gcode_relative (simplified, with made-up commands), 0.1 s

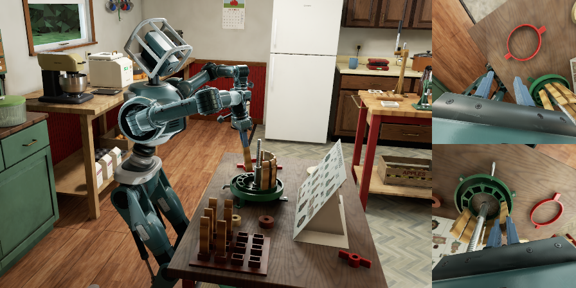R 425 15 225, 19 11 -98, -51 86 0, 11. L 360 289 282, 1 0 -100, 74 -68 1, 44. Base. Camera 616 -1592 799, -18 92 -34, 98 20 2

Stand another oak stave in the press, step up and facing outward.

T1 G91 G1 X2.9 Y-1.9 Z-2.9 A0.0 B0.6 C0.0 S0.0
